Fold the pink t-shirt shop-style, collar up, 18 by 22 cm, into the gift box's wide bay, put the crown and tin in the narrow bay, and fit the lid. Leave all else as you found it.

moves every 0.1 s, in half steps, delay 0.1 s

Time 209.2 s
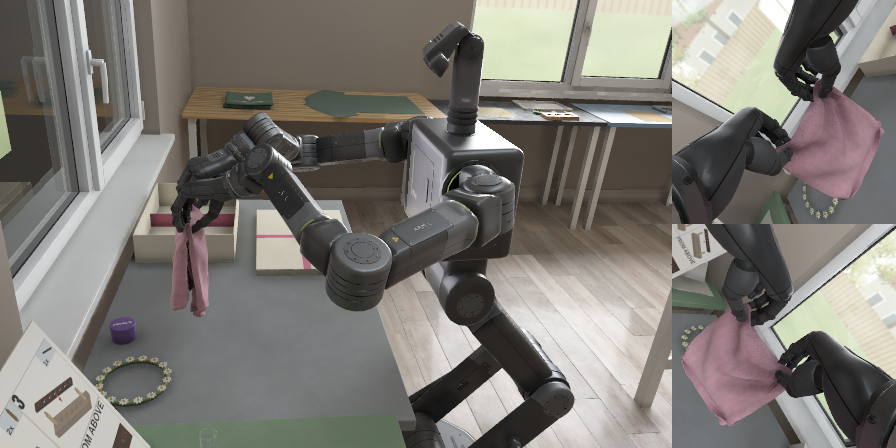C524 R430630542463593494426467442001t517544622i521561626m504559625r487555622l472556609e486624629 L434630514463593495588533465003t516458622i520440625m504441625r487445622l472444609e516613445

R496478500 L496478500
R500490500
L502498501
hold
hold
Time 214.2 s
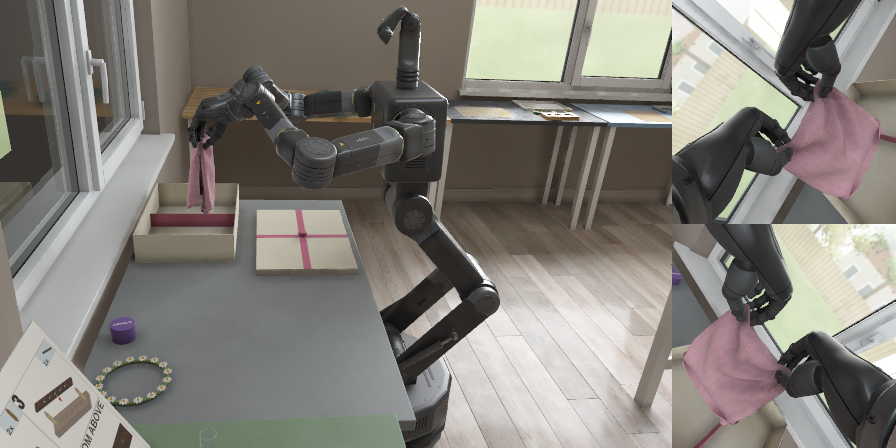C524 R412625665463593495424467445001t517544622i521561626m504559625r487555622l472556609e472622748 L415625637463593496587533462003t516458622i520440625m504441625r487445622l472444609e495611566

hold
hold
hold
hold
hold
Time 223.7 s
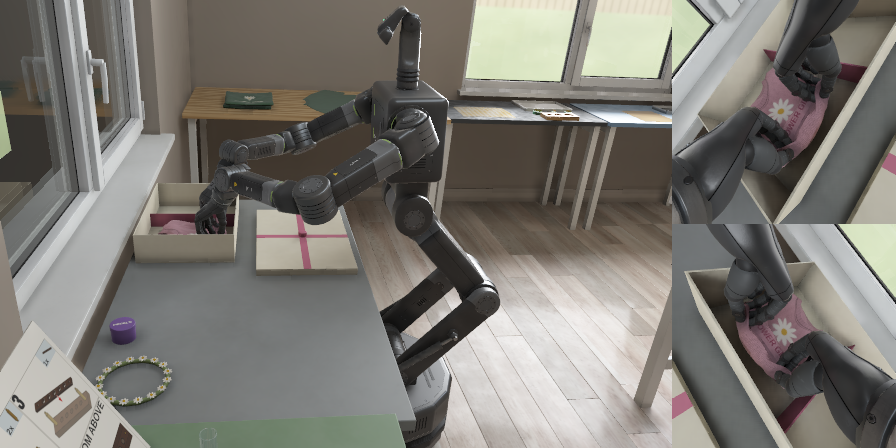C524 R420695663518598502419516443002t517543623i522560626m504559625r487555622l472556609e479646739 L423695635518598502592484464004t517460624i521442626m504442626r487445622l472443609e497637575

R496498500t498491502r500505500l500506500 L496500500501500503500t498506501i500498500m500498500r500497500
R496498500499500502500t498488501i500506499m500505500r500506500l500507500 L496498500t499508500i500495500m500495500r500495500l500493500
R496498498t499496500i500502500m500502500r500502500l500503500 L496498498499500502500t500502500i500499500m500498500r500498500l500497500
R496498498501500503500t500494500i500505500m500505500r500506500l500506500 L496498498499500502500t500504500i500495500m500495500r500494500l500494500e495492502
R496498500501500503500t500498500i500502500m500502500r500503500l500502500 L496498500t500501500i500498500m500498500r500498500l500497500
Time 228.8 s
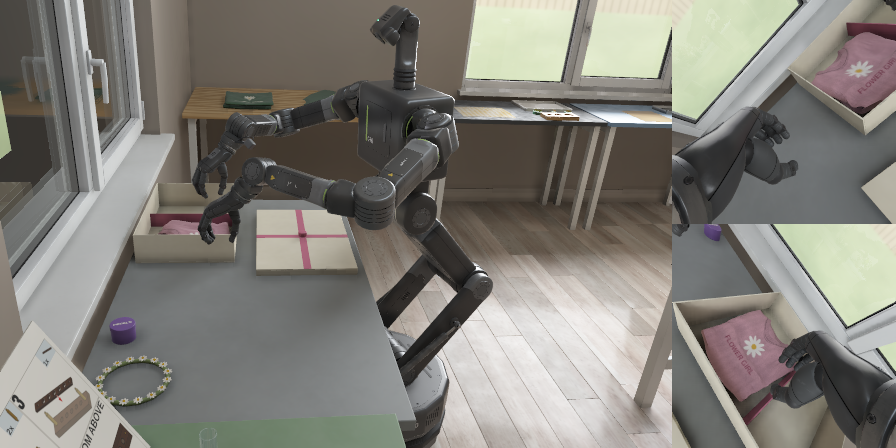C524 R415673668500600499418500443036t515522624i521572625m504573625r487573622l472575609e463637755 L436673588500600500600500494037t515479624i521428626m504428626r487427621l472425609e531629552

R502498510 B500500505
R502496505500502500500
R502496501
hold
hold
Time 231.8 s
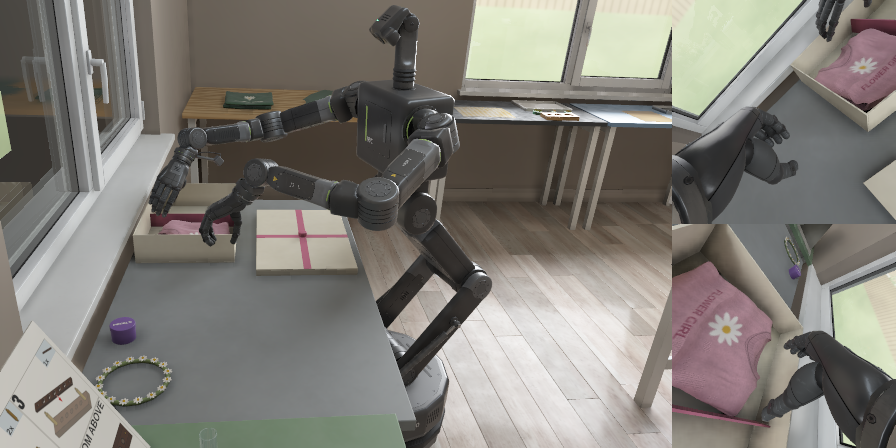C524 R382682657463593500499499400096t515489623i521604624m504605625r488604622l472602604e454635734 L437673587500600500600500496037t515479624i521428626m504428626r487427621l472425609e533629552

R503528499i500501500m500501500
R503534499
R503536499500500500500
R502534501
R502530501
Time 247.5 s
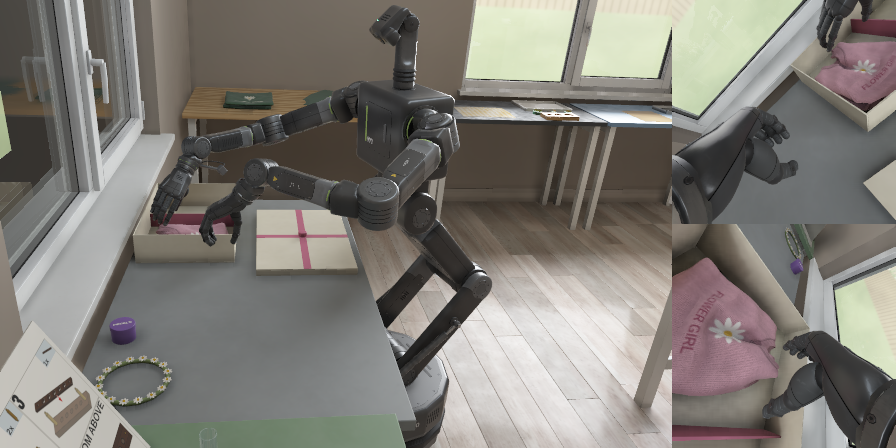C524 R385687654463593501494499400094t515492624i521601626m504601626r487602622l472600605e456639733 L437673587500600500600500496037t515479624i521428626m504428626r487427621l472425609e533629552

R505516504497492501500
R504518502
R503520499
R503518499t501499500e500502496
R503518499
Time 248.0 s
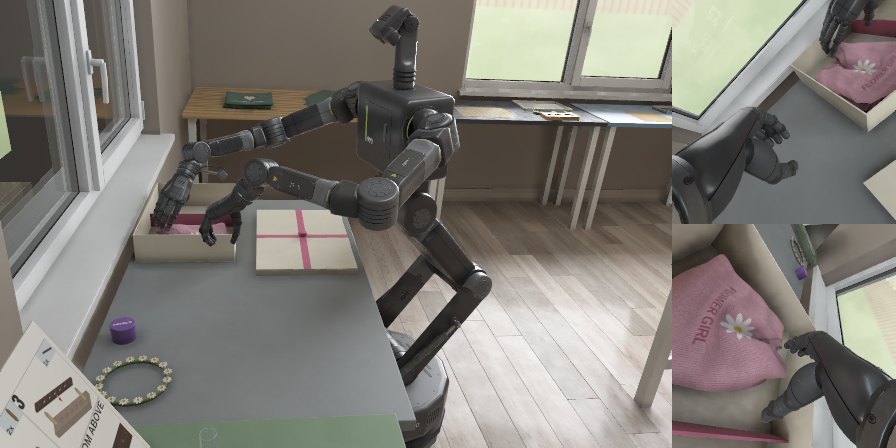C524 R385692654463593498498497400096t514488623i521605624m504606626r487607622l472604603e456640732 L437673587500600500600500496037t515479624i521428626m504428626r487427621l472425609e533629552

R502518501
R502520501
R502518501t500502501i500498501m500498500r500497500l500499501
R501510503t500505502m500499500
R500504504t500503501m500498500r500498500l500498501
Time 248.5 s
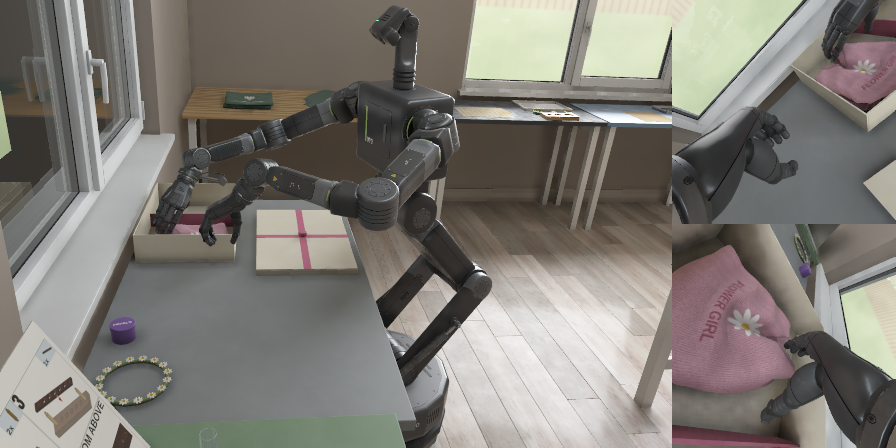C524 R385697654463593498498497400096t515488623i521605625m504606626r487606622l472604603e457642732 L437673587500600500600500496037t515479624i521428626m504428626r487427621l472425609e533629552

R499498506500502500500t500502501i500498501r500498500
R500498509t500509502i499493502m500496500r500493500l500495502
R500496509t499503500i500496500m500496500r500496500l500499500
R501498507t499504500m500496500r500496500
R501498507i500502499m500496500l500499501
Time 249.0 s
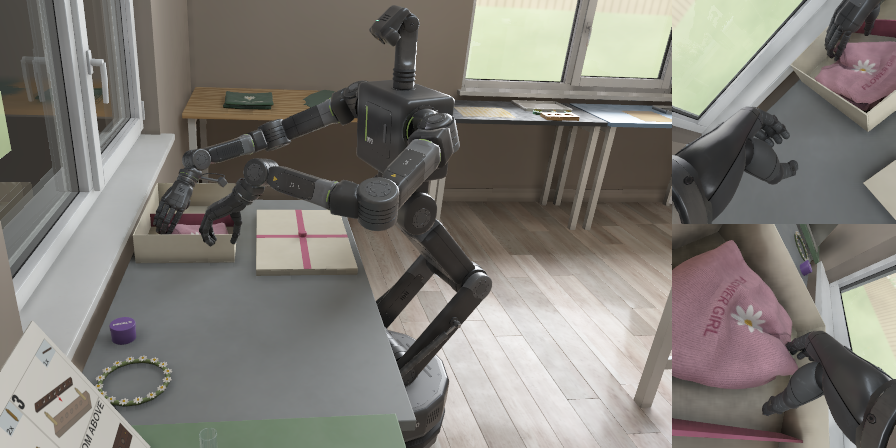C524 R384698656463593498497497400088t516497625i521598627m504602626r488599622l472599605e457642732 L437673587500600500600500496037t515479624i521428626m504428626r487427621l472425609e533629552

R501498507t500503500i500500499m500496500r500496500l500496503
R500498509i500499498m500495500
R500498509t500503501i500506499m500499500r500499500l500498501
R499498508498502499500t500513501i500501500m500497500r500499500l500499500
R499496506t500502500i500502499m500496500r500496500l500497501
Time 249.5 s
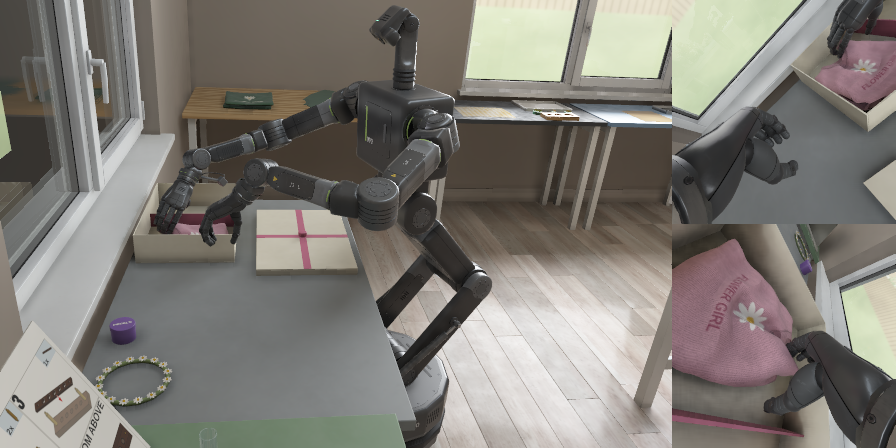C524 R384698657463593498497497400081t515499625i521595627m504596625r488595622l473595607e457642733 L437673587500600500600500496037t515479625i521428626m504428626r487427621l472425609e533629552

R499498508t500499499i500493499m500495500
R501496507t500497499m500495500r500496500
R502498505t500500499m500497500
Rt500501500i500506499m500499500r500498500l499502500
Rt500510500i500500501m500496500r500496500l499500500
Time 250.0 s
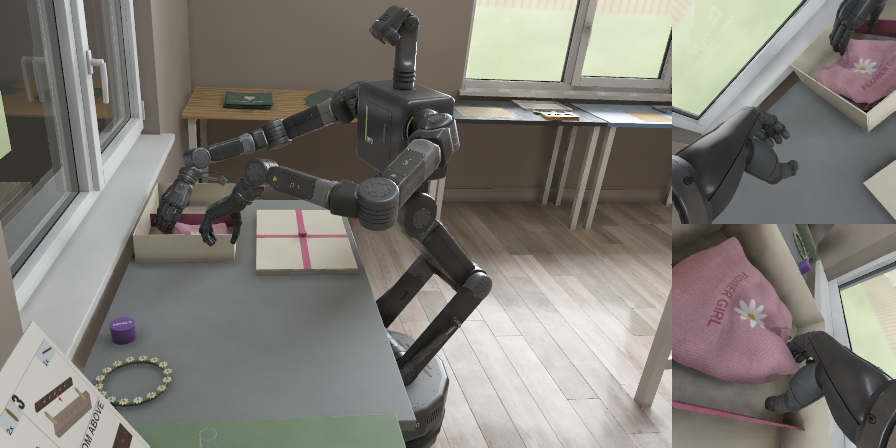C524 R384698659463593498497496400073t515503625i521591626m504590625r488591622l473589609e458642734 L437673587500600500600500496037t515479624i521428626m504428626r487427621l472425609e533629552

Rt500501500i500499500m499500500r500498500l499501500
Rt500507500i500493500m500498500r500497500l500498500
Rt500496500i500497499m500502500r500502500l500502499
hold
R503496499
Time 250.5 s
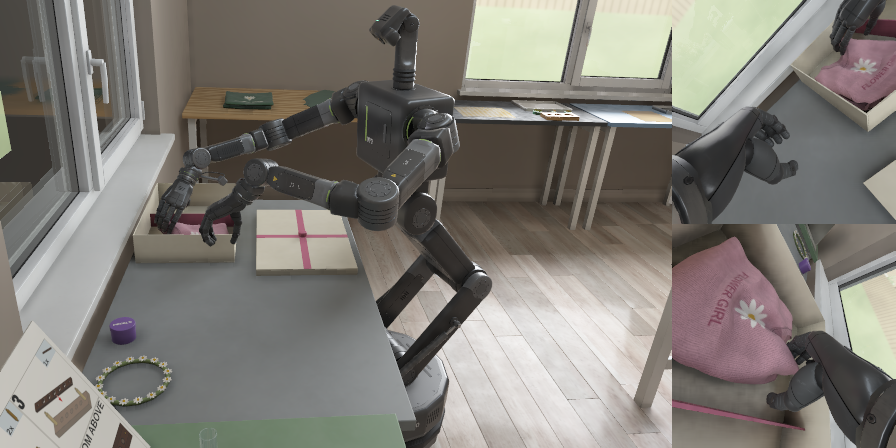C524 R384698659463593498496496400066t515508625i521589626m504589626r488588622l472590609e458642734 L437673587500600500600500496037t515479624i521428626m504428626r487427621l472425609e532629552

Rl500501500
hold
hold
hold
R503488499
R501478498
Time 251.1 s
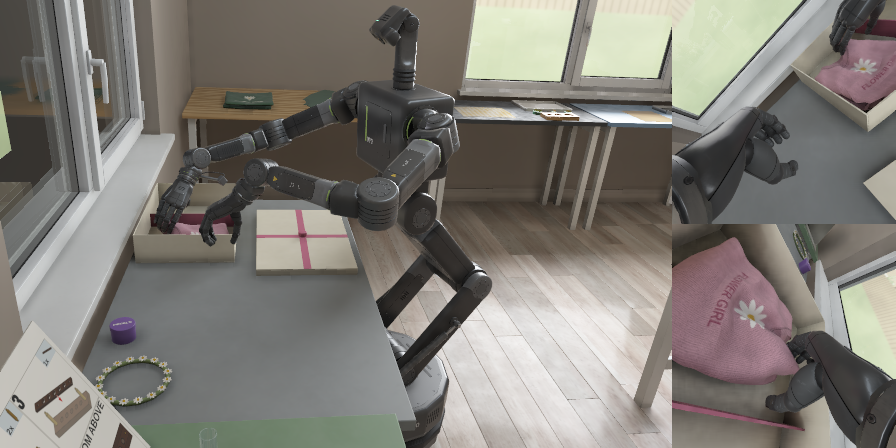C524 R384698659463593498496496400070t515505625i521590625m504590626r488590622l472592608e458642734 L437673587500600500600500496037t515479624i521428626m504428626r487427621l472425609e532629552

R501468498
R503466499
R503466499
R503468499
R503472499
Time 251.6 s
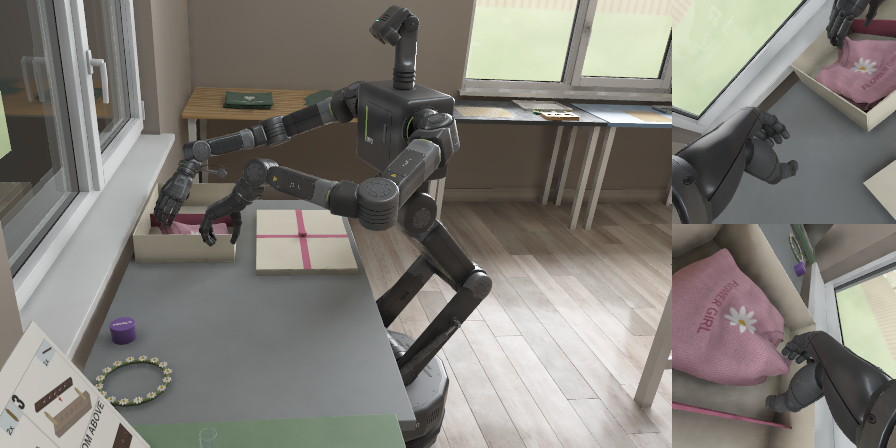C524 R384691659463593498497496400070t515505625i521590625m504590626r488590622l472592608e457640736 L437673587500600500600500496037t515479624i521428626m504428626r487427621l472425609e533629552

R501478498i500497500m500497500r500498500l500498501
Rt500501500i500498500m500499500r500494500l500494501
R503494497t500508500i500495501m500498500r500495500l500495501
Rt500502499i500496500m500496499l500497500
R503496499502498501500t500502500i500495500m500495500r500497500l500501499
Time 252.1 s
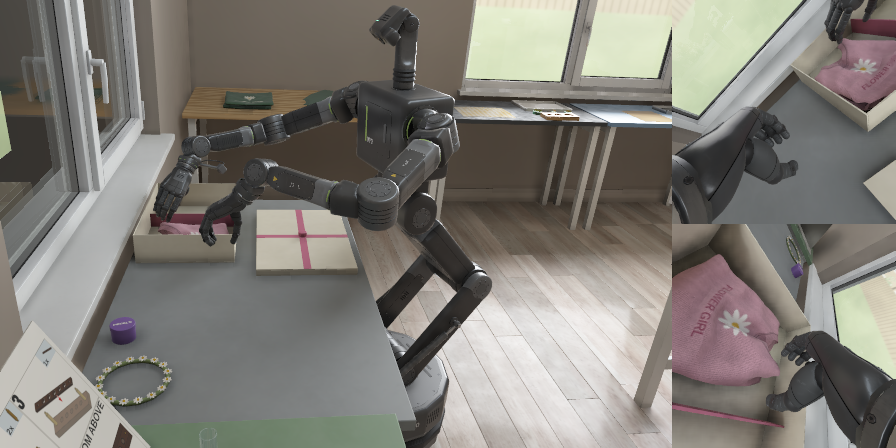C524 R384688658463593498496496400063t515508625i521586626m504588625r488585622l473584611e456638736 L437673587500600500600500496037t515479624i521428626m504428626r487427621l472425609e533629552

Rt500503500m500495500l499503498
R501496498503498499500t500506500m500499500r500495500l499499498
Rt501516499i500494500m500498500l499499498
R501496498t500502500i500495500m500495500r500496500l500503498
R500496500500498500500t500503500i500495500r500496500l500499499
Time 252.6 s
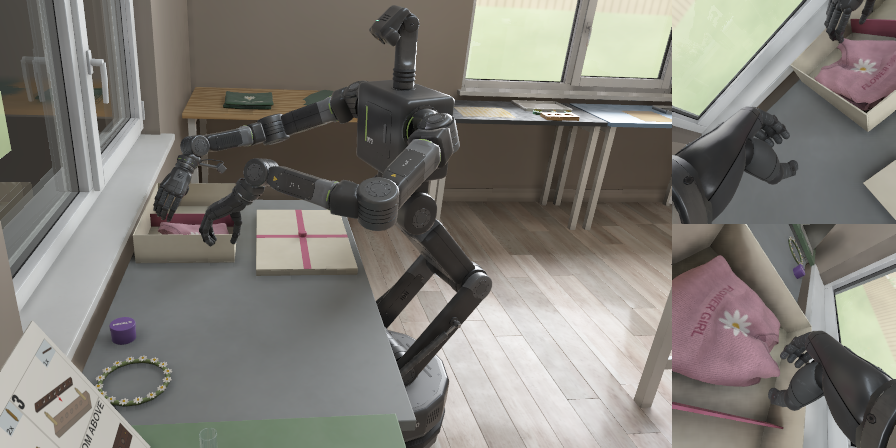C524 R384688658464593499498498400048t516518624i521580625m504582625r488580622l473581609e456638735 L437673587500600500600500496037t515479624i521428626m504428626r487427621l472425609e533629552

Rt499501500i500495500m500495500r500495500l500495500
R500496500501498498500m500495500r500495500l500495500
Rt500504500i500495500m500495500r500494500l500495500
Rt500504500i500496500m500495500l500495500
R503498499502498501500t500504500i500495500m500495500r500495500l500495500
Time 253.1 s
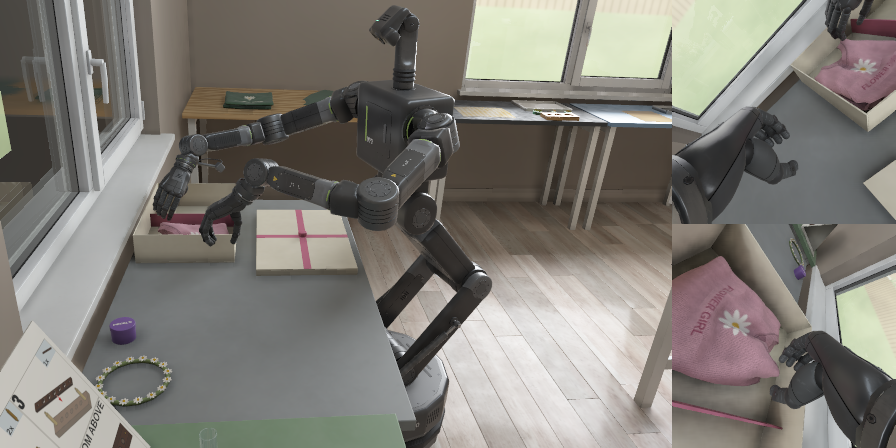C524 R383687658465594499499498400038t515521624i521572625m504574625r488572622l473577609e455638734 L437673587500600500600500496037t515479624i521428626m504428626r487427621l472425609e533629552

Rt500504500i500496500m500495500l500495500
R501496498m500499500r500495500l500493500
R501496498501498498500t501513497i500493498m500497499
Rt500504500i500495500m500496500r500495500l500497500
Rt500503500l500496500
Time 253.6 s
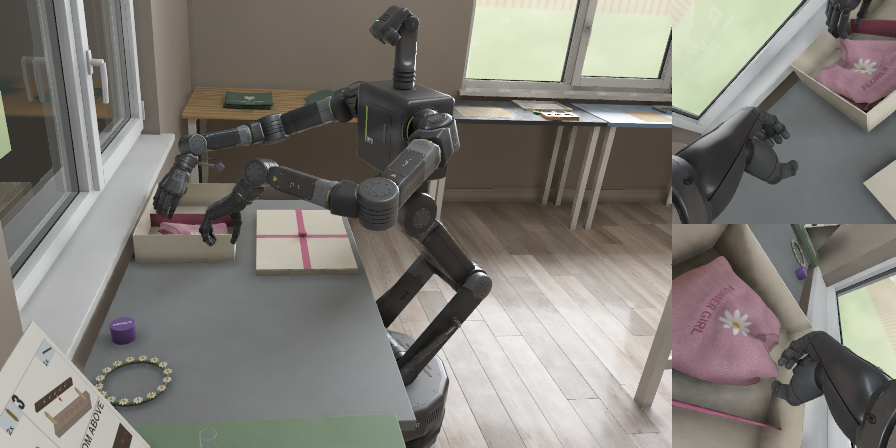C524 R383687657465594499501499400022t516530623i521565625m504568625r488566622l472568609e455637733 L437673587500600500600500496037t515479624i521428626m504428626r487427621l472425609e533629552

R502498501t499500501i500498501m500496500r500495500l500495500
R502498501503498499500t500502500i500496500m500495500l500495500
Rt500503500
Ri500499500m500498500
Rt500506499i500496499
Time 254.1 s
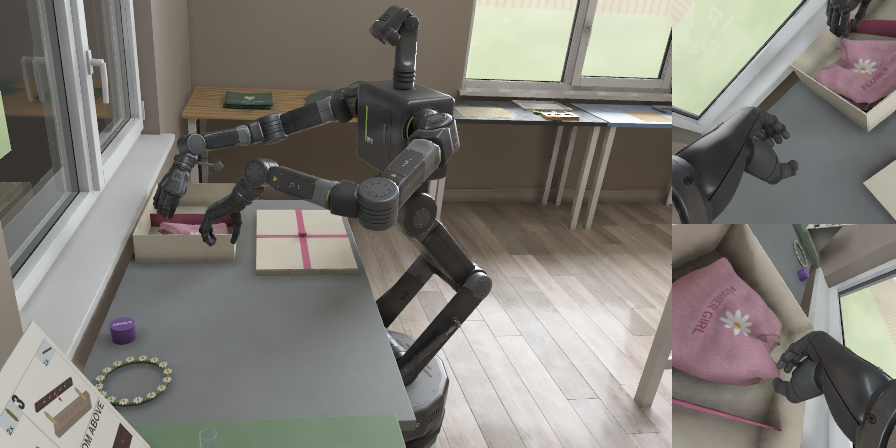C524 R383687657466594500502500400014t515532624i521560625m504562625r488560622l472562609e455637732 L437673587500600500600500496037t515479624i521428626m504428626r487427621l472425609e533629552

Rt500501500i500499500m500498500
Rt500502500i500498500m500499500
Rt501507498i500496499m500497499
R501500498t500501500i501500500m499500500
R501508498t500498501i500502501
R502516494m500500501
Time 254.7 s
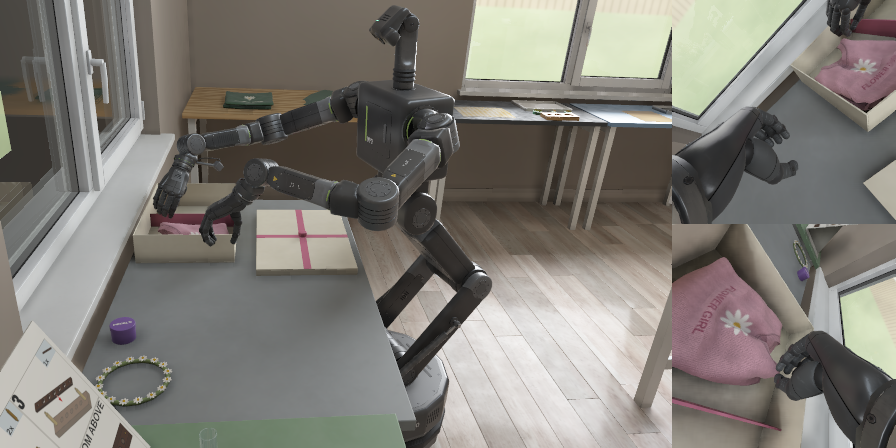C524 R383687657466594500502500400004t516539623i521556625m504559625r488560622l472562609e455637732 L437673587500600500600500496037t515479624i521428626m504428626r487427621l472425609e533629552

R502522494i500502500
R501524494
R500524496
R502520496
R502516501
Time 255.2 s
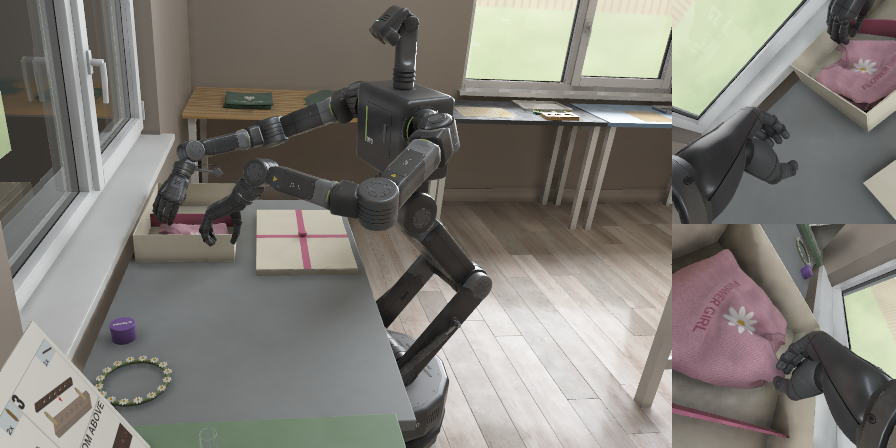C524 R383693656466594500502500400010t515534624i521559625m504559626r488560622l472562609e455639729 L437673587500600500600500496037t515479624i521428626m504428626r487427621l472425609e533629552

R502512505
R502510510
R502510512
R501508513
R501508513
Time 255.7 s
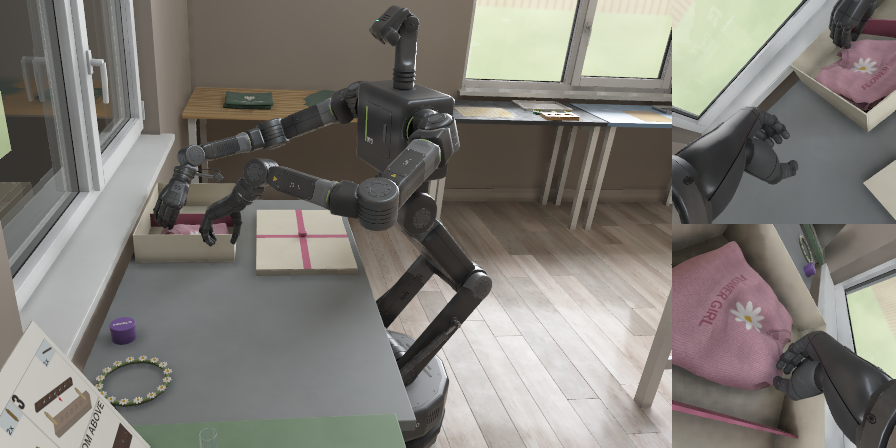C524 R383697658466594500502500400010t515534624i521560625m504559626r488560622l472562609e456641729 L437673587500600500600500496037t515479624i521428626m504428626r487427621l472425609e533629552

R501508513
R502508512
R502506512
R502506512
R502506512
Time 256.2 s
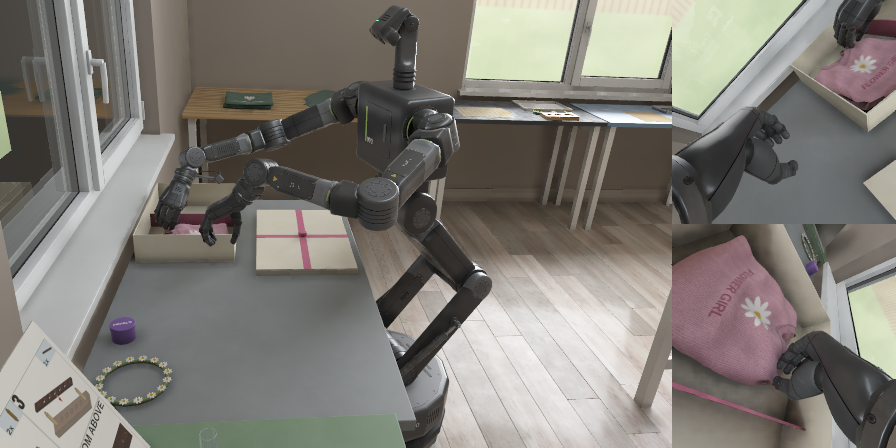C524 R383699661466594500502500400010t515534624i521560625m504559626r488560622l472562609e457642731 L437673587500600500600500496037t515479624i521428626m504428626r487427621l472425609e533629552

R502506510
R502506510
R502504510i500499501
R502504510
Ri500498500
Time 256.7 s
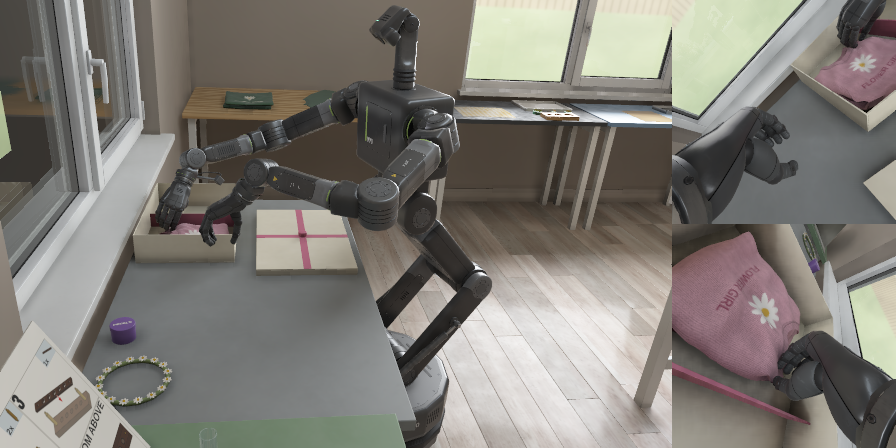C524 R383701663466594500502500400011t515534624i521561626m504559626r488560622l472562609e457643732 L437673586500600500600500496037t515479624i521428626m504428626r487427621l472425609e533629552

R503504503
hold
Ri500498499
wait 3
R501494503
R501486503
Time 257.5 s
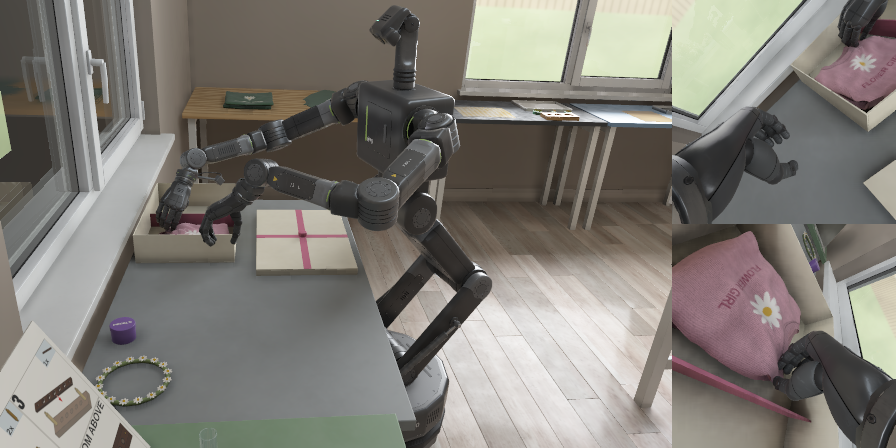C524 R383701663466594499502500400010t515534625i521559625m504559626r488560622l472562609e458643732 L437673586500600500600500496037t515479624i521428626m504428626r487427621l472425609e532629552

R502478501e495486507
R503472499e494484508
R503466499i501500500
R503464499t500498500i500503500m500502500r500502500l500502500
R503462497
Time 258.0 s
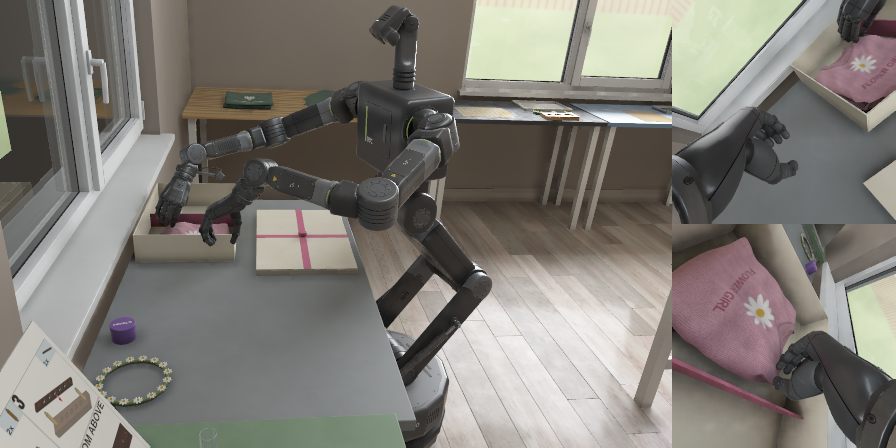C524 R383697664466594500502500400009t515534625i521558625m504559626r488560622l472562609e457640734 L437673587500600500600500496037t515479624i521428626m504428626r487427621l472425609e532629552

R506460496t500498500m500502500
R508456492t500497500i500503500m500503500r500502500l500502500
R510454491l500502500
R512454488t500496500i500504500m500504500r500503500l500504500
R512456488t500498500i500502500m500502500l500502500
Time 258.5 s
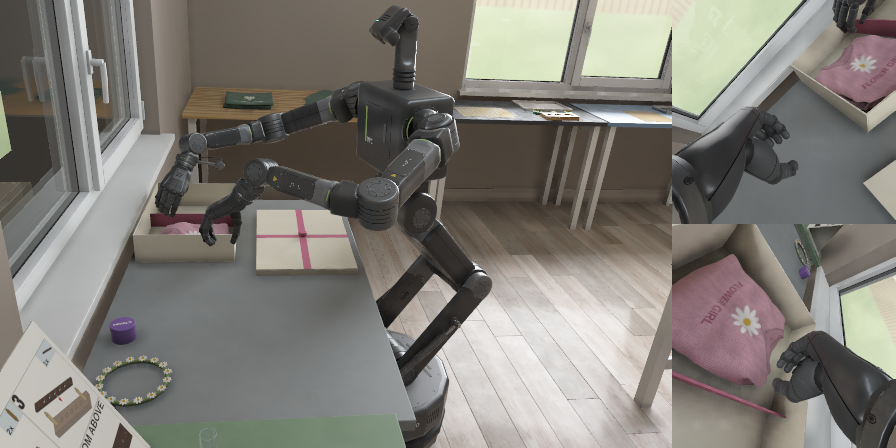C524 R384687662466594500502500400017t515531625i521563625m504563625r488563622l472565609e456637736 L437673587500600500600500496037t515479624i521428626m504428626r487427621l472425609e533629552

R511460490t500496500i500504500m500504500r500504500l500504500
R509468493
R506480496t500498500m500502500
hold
hold
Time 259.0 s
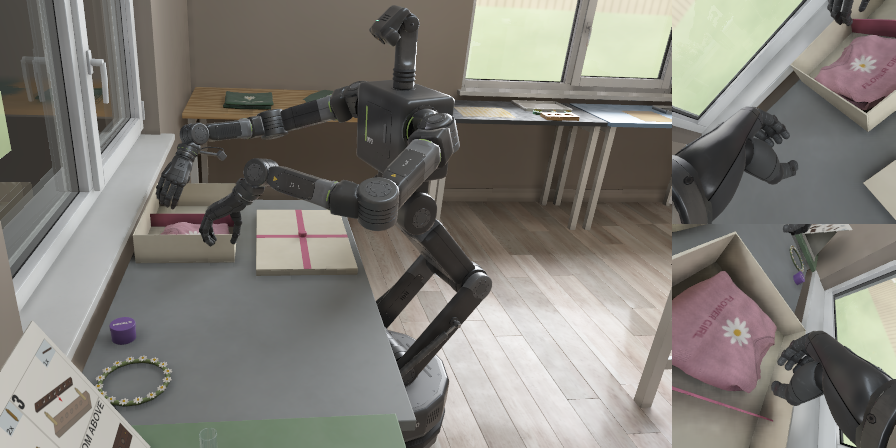C524 R386679660466594500502500400026t515526625i521567625m504568626r488568622l472570609e455634737 L437673587500600500600500496037t515479624i521428626m504428626r487427621l472425609e533629552

R503498499
hold
R505498493t500497500i500503500m500503500r500503500l500503500
R508498486499498497500
R514498478499496497500t500495500i500504500m500505500r500505500l500504500
R516498474500496496500t500495500i500504500m500504500r500504500l500504500
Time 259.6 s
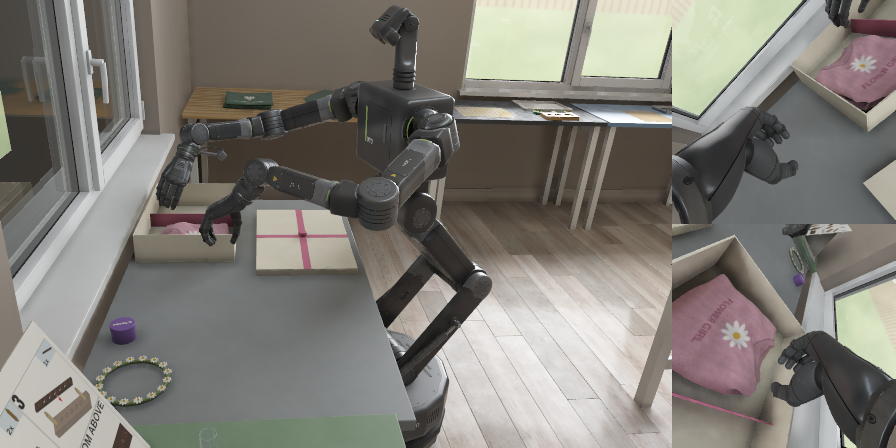C524 R387679658467594499503500400032t515524624i521570625m504571626r488571622l472573609e454634736 L437673587500600500600500496037t515479624i521428626m504428626r487427621l472425609e532629552

R519500467502496496500t500495500i500504500m500504500r500504500l500504500
R519500462502496496500t500495500i500505500m500504500r500504500l500505500
R521500461499496497500m500504500r500504500
R521498461499496497500t500495500i500505500m500505500r500505500l500505500e495496476
R524500460500496496500
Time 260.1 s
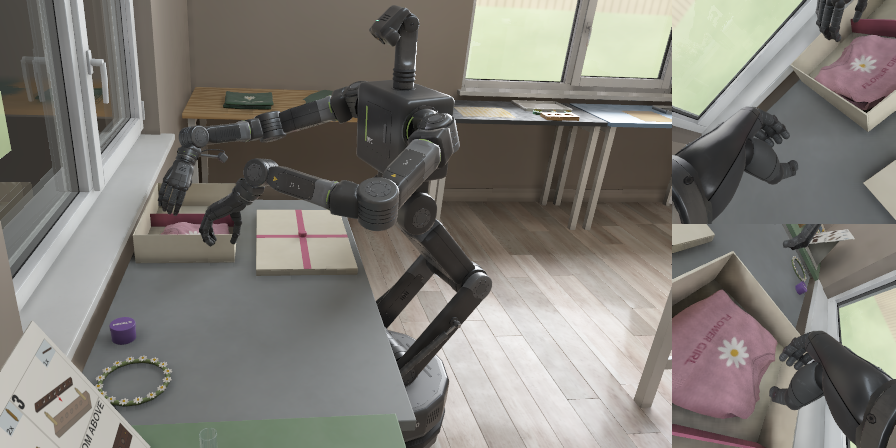C524 R390680650470595498506500400044t515517624i521576625m504577626r488577622l472579609e454635731 L437673586500600500600500496037t515479624i521428626m504428626r487427621l472425609e532629552

R522498459500496496500t500494500i500506500m500505500r500506500l501504500
R521502461500496496500t500496500i500503500r500503500l500503500
R519500462501496498500t500494500i500506500m500506500r500506500l501504500
R519502467501496498500t500497500i500503500m500503500r500503500l500504500
R516502472499496497500t500494500i500506500m500506500r500507500l500506499
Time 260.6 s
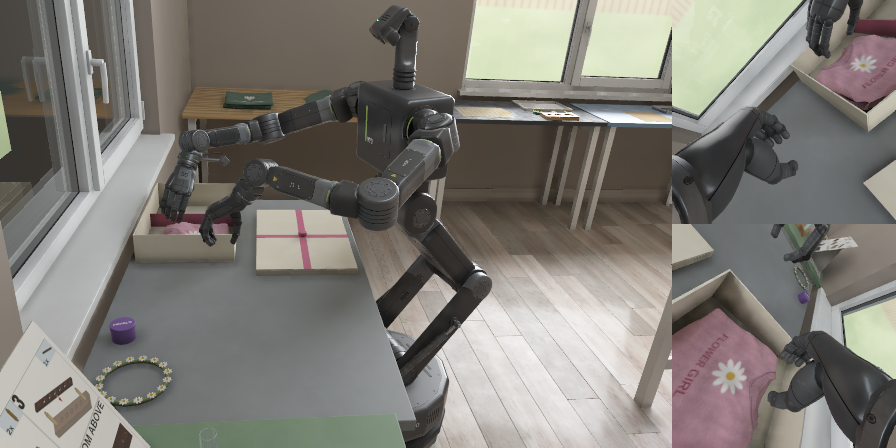C524 R395680640473596497509500400059t515510625i521584625m504584626r488584622l473586609e453635725 L437673586500600500600500496037t515479624i521428626m504428626r487427621l472425609e533629552

R511502479500496496500t501496500i500503500m500503500r500503499l500504500
R509502484500496496500t501493500i500507500m500507500r500507499l500503499
R506504487l500502500
R505512493t500496500l500503499
R504522495l500502500
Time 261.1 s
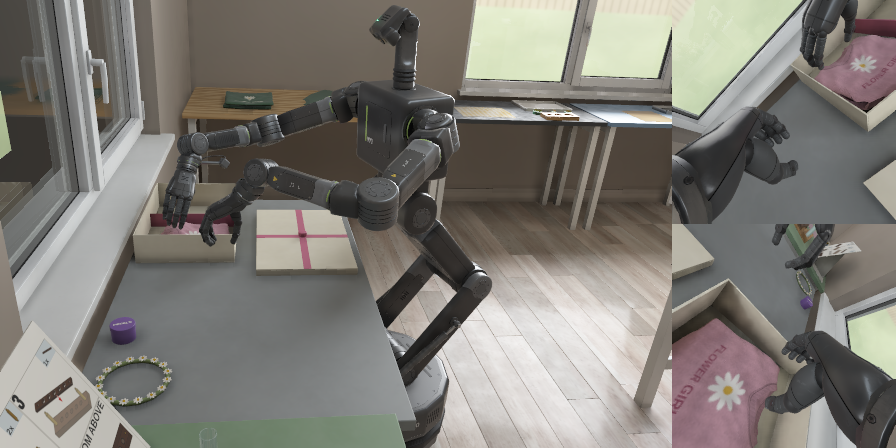C524 R397682635476597497512500401075t515502625i521592625m504592626r488593621l472592608e453635719 L437673586500600500600500496037t515479624i521428626m504428626r487427621l472425609e533629552

R503530499l500502499
R501534498
R503538499
R503536499
R503530499
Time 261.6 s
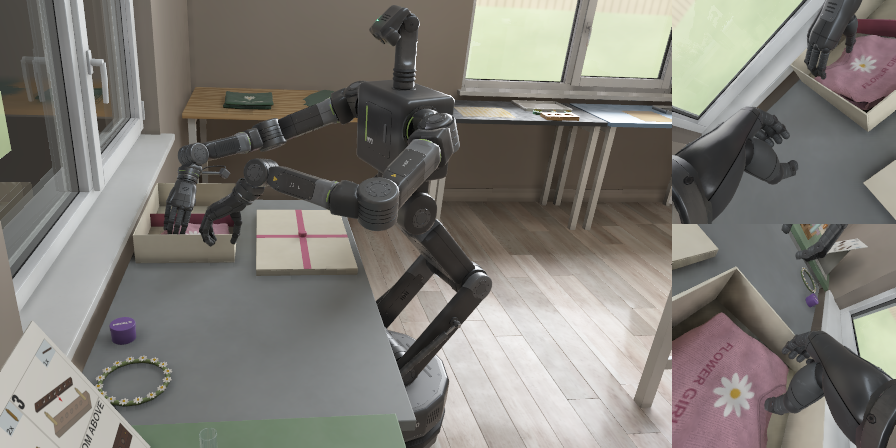C524 R397691634476597497512500401076t515501625i521592625m504592626r488593621l473591609e454639717 L437673586500600500600500496037t515479624i521428626m504428626r487427621l472425609e533629552

R502520501
hold
hold
hold
R502502501
R502506501
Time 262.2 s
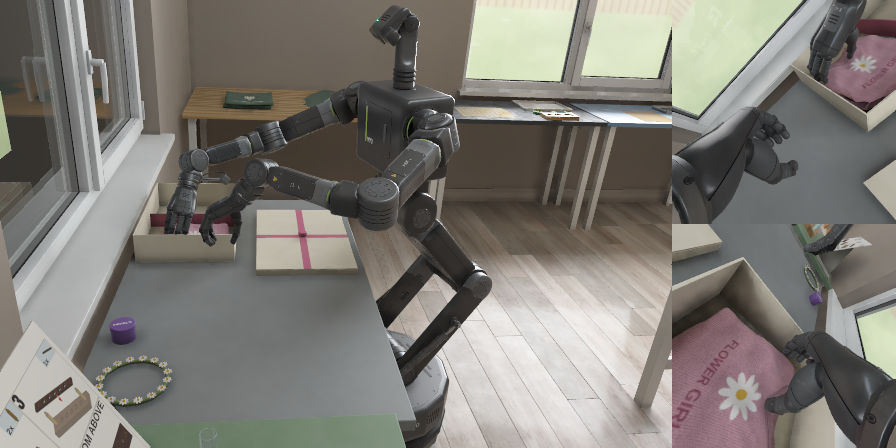C524 R397694634476597497512499401076t515501625i521592625m504592626r488593621l473591609e455640717 L437673586500600500600500496037t515479624i521428626m504428626r487427621l472425609e533629552

R502512501
R502514501
R502516501
R502516501
R501516503
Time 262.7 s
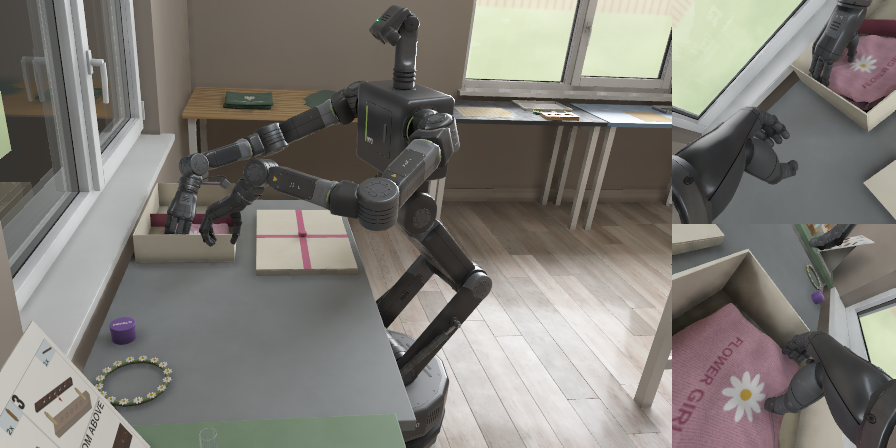C524 R397698634476597497512499401076t515501625i521592625m504592626r488593621l473591609e456642715 L437673586500600500600500496037t515479625i521428626m504428626r487427621l472425609e533629552

R501516503
R501514503
R502510501
hold
R502500501
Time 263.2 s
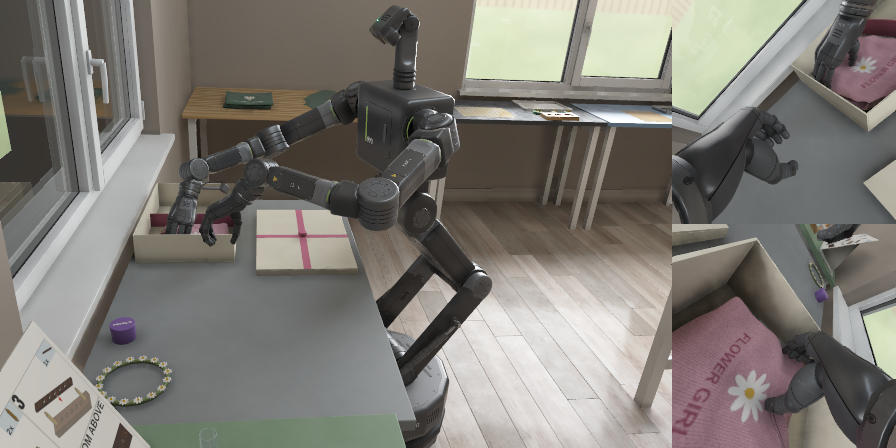C524 R397702635476597497512499401076t515501625i521592625m504592626r488593621l473591609e457643715 L437673586500600500600500496037t515479625i521428626m504428626r487427621l472425609e533629552

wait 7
Ri499500501
hold
hold
Rt500502500r500497500l499501500
R501498503t500506501i501498500m500499500r500495500l499499500
Rt500511501i501496500m500497500
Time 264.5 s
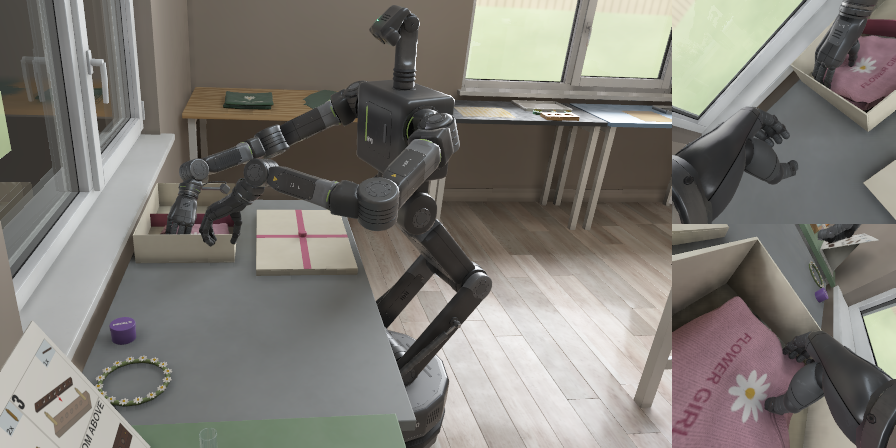C524 R397702635476597497512499401075t515502625i520592626m504592626r488591621l473591609e457643714 L437673586500600500600500496037t515479624i521428626m504428626r487427621l472425609e533629552

hold
Rt500505500i500498500
Ri500498500m500498500r500498500l500499500
Rt500499499r500497500l500498500
Rt500498499l500497500
Rm500498499r500497500l500497500
Rm500498500r500496500l500497500
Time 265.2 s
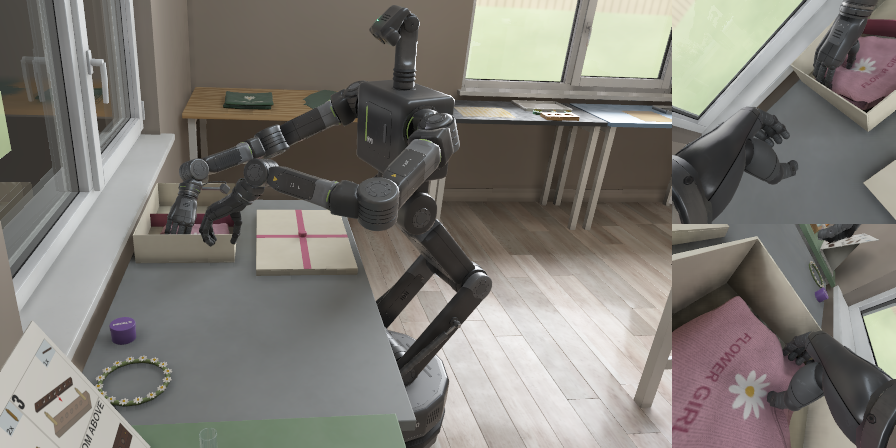C524 R397702635476597497512499401063t515510625i521588626m504588626r488586621l472587609e457643715 L437673586500600500600500496037t515479624i521428626m504428626r487427621l472425609e533629552

R502498501t500499500i500499499
R504500502m500499500
R504502502m500499500l500499500
R502502501i500499500m500498500r500498500l500498500
R502502501m500499500r500499500l500499500
